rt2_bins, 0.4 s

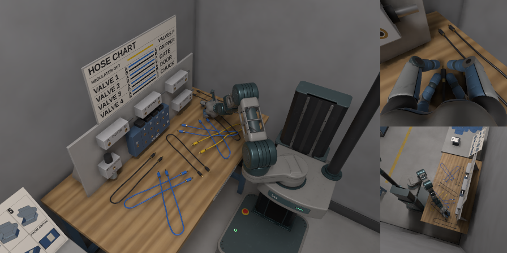R -247 -592 26, -47 -66 -58, -34 74 -57, 27, tips 0 -24 157, 24 0 157, 0 22 156, -22 0 156. Base. Camera 967 29 1146, -62 -38 -69, -53 85 1

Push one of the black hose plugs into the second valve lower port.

0 128 128 127 128 128 128 255 128 141 121 109 128 118 128 107 115 149 128 115 128 128 128
